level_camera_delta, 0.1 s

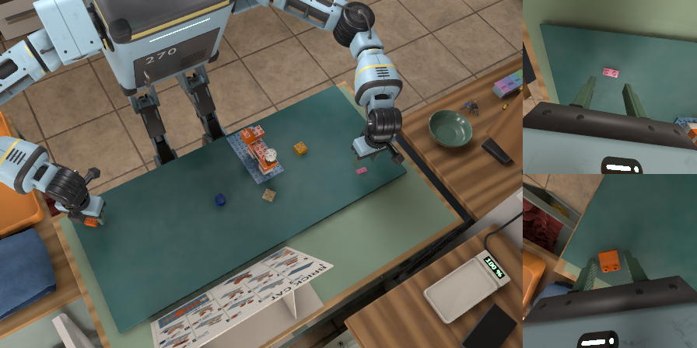R -427 1188 474, 1 100 1, 99 -1 -16, 49. L 364 1149 660, 0 100 1, -92 0 -40, 49. Base. Camera 2019, 4 88 47, 100 -4 0

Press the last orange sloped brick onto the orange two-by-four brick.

R500500500500500500470 L500500500 B500500500
